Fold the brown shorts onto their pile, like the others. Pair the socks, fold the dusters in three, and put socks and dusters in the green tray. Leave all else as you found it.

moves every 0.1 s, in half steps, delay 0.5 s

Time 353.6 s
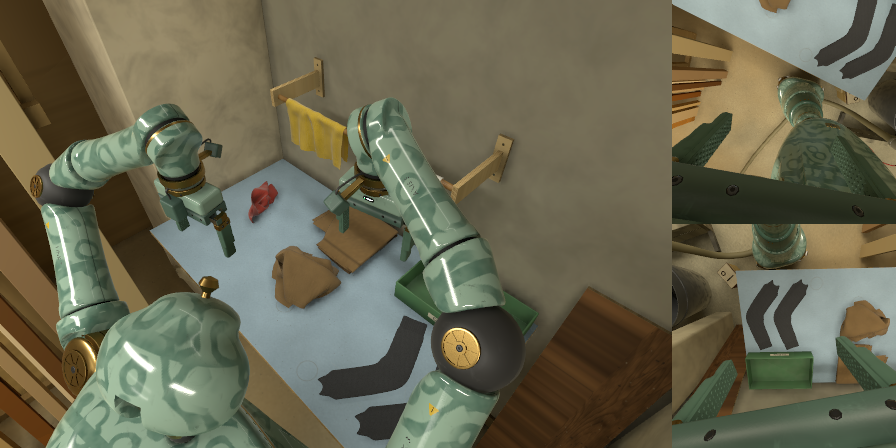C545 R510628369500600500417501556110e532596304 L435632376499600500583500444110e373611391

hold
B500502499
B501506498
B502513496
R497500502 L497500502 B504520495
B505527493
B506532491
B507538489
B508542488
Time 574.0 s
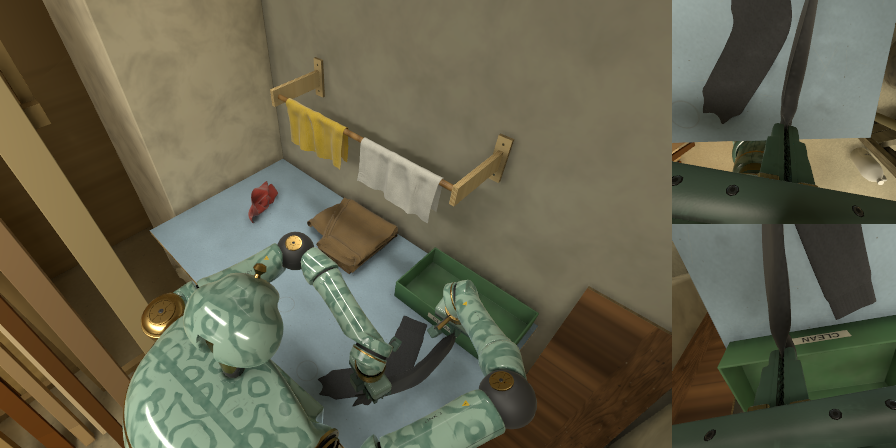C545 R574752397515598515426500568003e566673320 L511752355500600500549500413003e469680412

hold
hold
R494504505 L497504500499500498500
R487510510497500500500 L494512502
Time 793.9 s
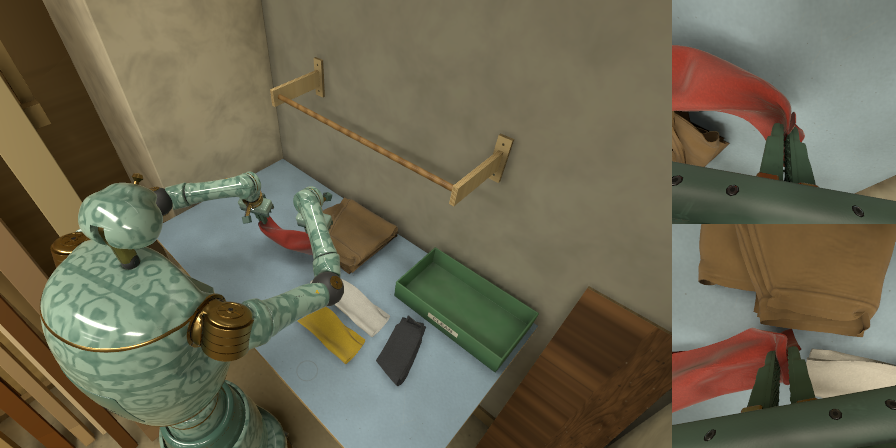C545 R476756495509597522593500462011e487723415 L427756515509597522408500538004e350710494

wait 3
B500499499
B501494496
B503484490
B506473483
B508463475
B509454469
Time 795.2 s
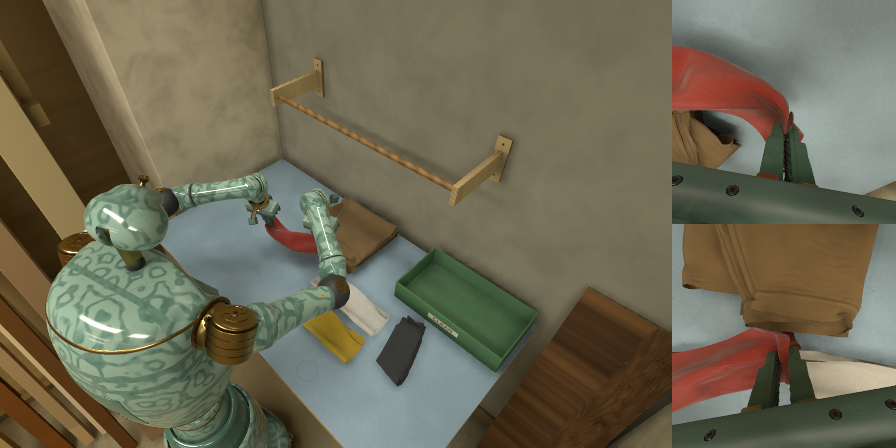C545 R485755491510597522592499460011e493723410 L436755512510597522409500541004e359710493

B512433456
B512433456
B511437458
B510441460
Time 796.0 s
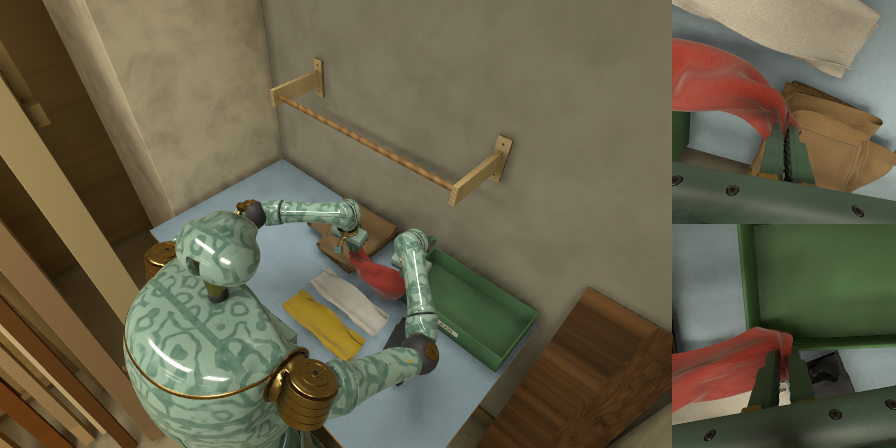C545 R560756439515597519579500438011e551723355 L518756472515597519421500562004e443710470

B503486491
hold
hold
hold
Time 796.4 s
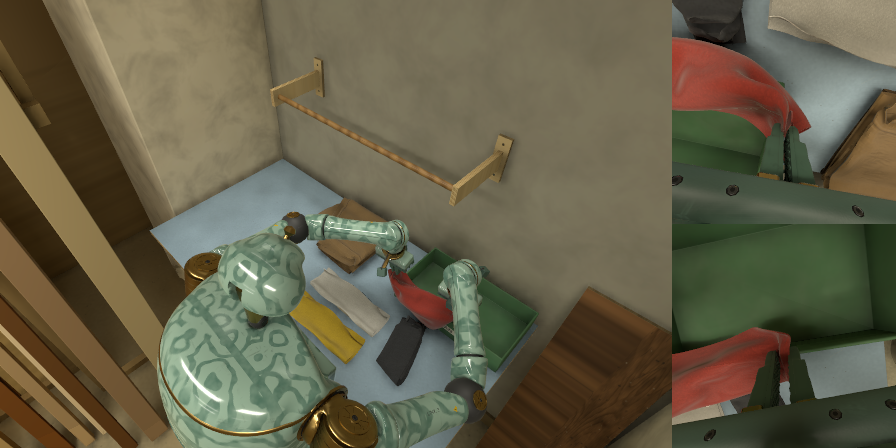C545 R583756415516597518573500432011e564723337 L545756452516597518427500569004e465710460

hold
hold
hold
hold
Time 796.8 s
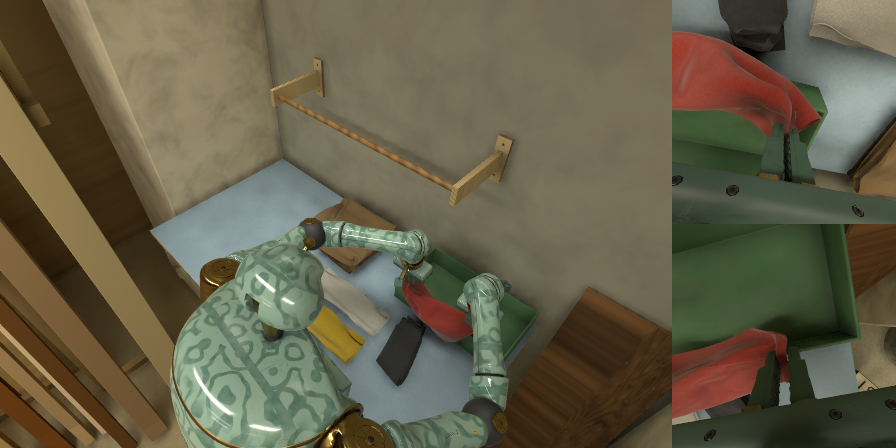C545 R591756406517597517571500429011e569723329 L554756444517597517430500571004e475710455

R500484500 L501484502
R506468501502500499500 L507468502502500499500
R514462502503502498500 L515462503
R521464504 L523464507503502498500
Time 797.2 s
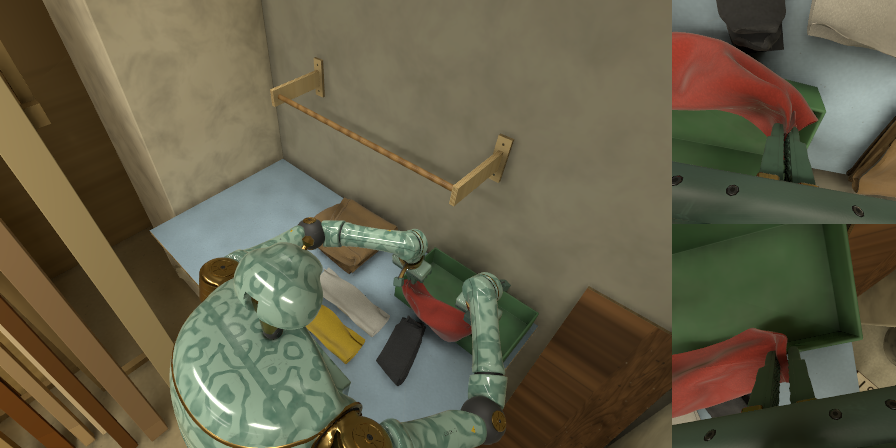C545 R591756407517597517571500429011e569723329 L553756444517597517430500571004e474710455

R532474511502502499500 L533474512
R541486516502500499500 L542484518
R549494520503500498500 L549492520502500499500
R550498521 L550498521503500498500
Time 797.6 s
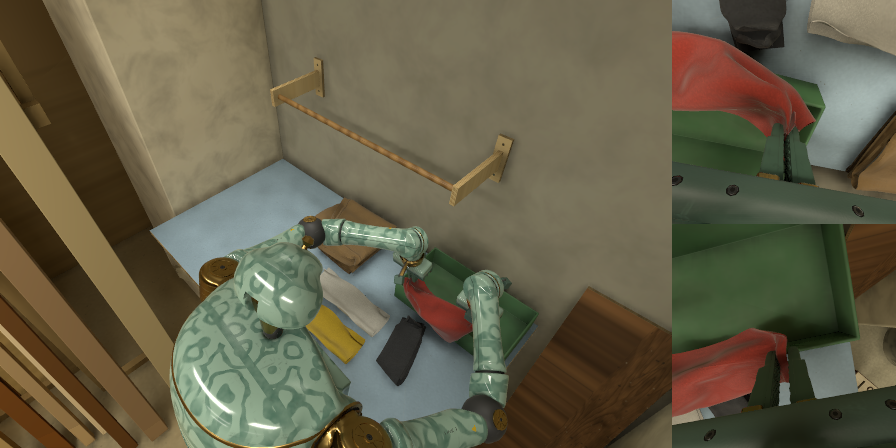C545 R591753407517597517571500429011e570721329 L554753445517597517430500571004e475708455

R545508521 L542510520
R535522518 L533522519
R526528513 L525528516
R516526508500500497500 L516526510
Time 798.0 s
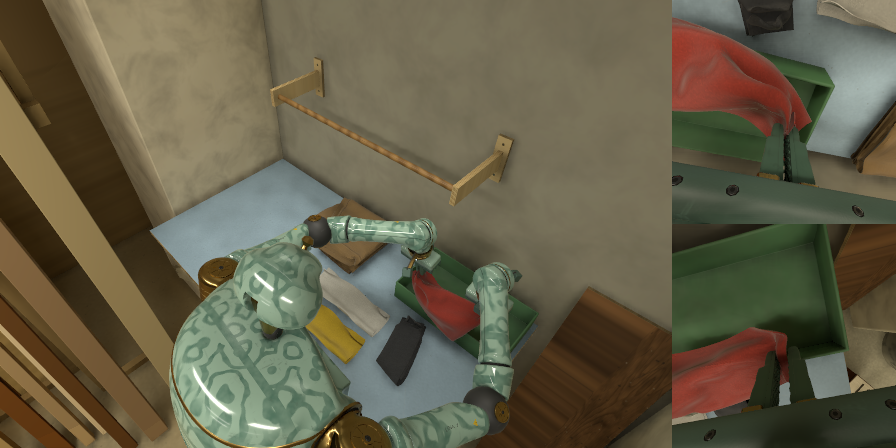C545 R599747410518597518570500428011e570716334 L562747448518597518430500572004e482704449

R507516505 L507516505
hold
hold
hold
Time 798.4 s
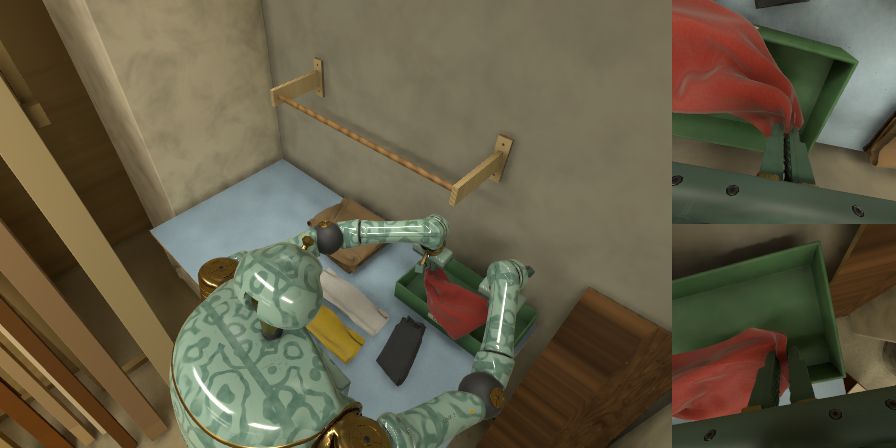C545 R608750414519596519570501428011e568714340 L571750452519596519430499572004e489704441

hold
hold
hold
hold
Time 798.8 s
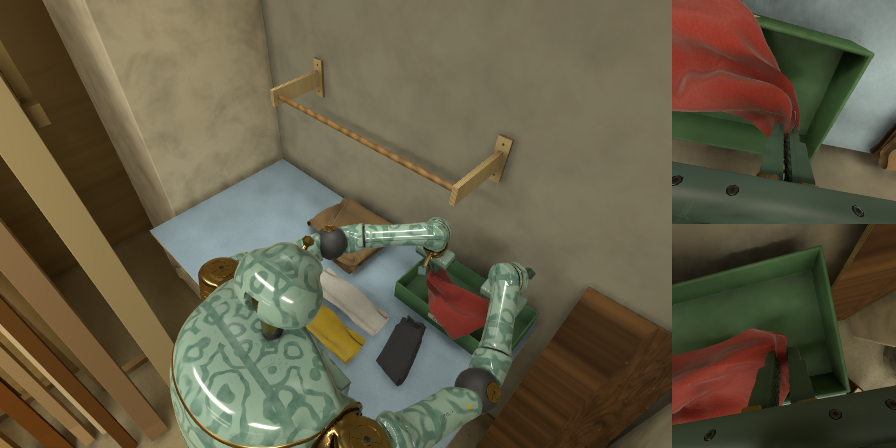C545 R610753415520596519570500428011e567714341 L572753453519596519430499572004e489704440

R500478500505500496500 L500476500503500495500
R504456502510500490500 L502454503510500490500
R507442505516500485500 L505442506515500483500
R509444508518500481500 L507444509518500481500
R513458510519498479500 L511458514519500479500
R517474512519500479500 L512476516521500481500
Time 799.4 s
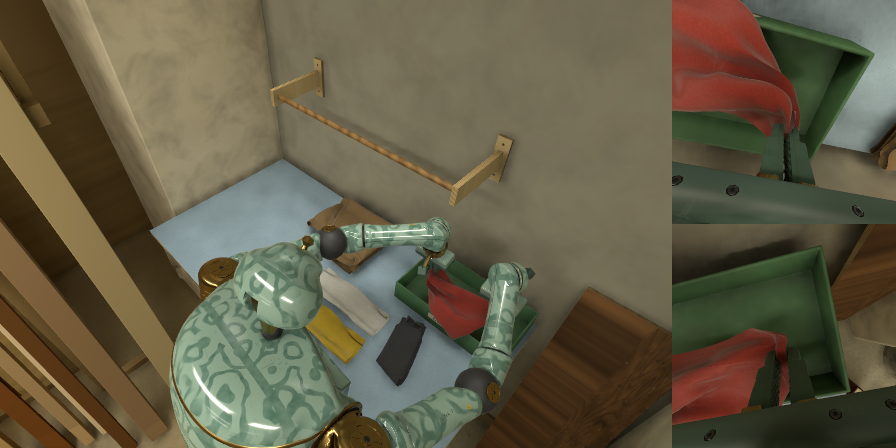C545 R610753415520596519570500428011e567714341 L572753453520596520430500572004e489704440

R516490513513500487500 L514492514513500487500
R513504510505500493500 L513504513
R506506508 L506506508502500499500
R502502503
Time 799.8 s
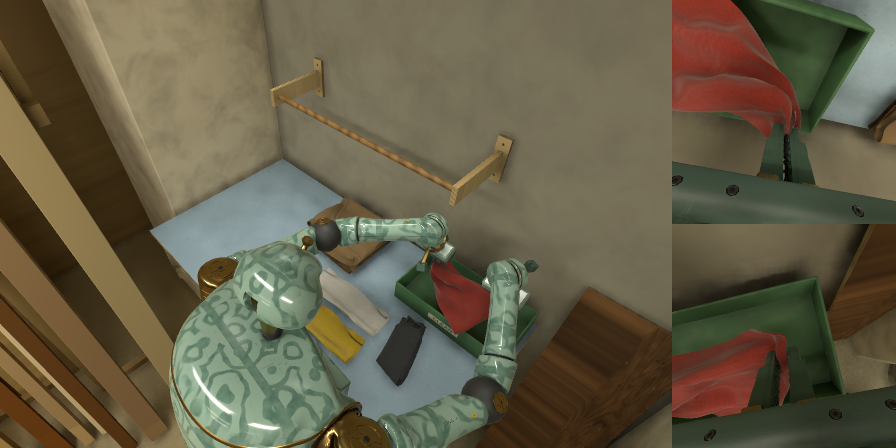C545 R611741417531590530570500428011e570714336 L574741455531590530430500572004e486702446

hold
hold
R499500498
hold
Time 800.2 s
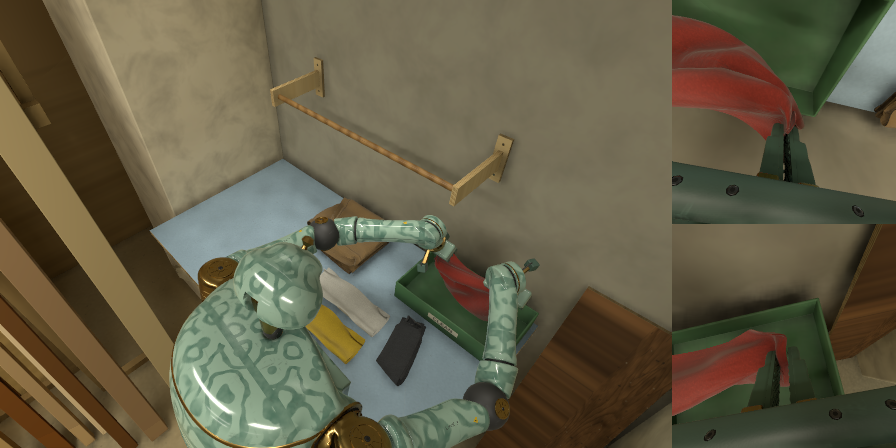C545 R615740419538585537570500428011e571716333 L577740458538585537430500571004e484703447

hold
hold
hold
hold
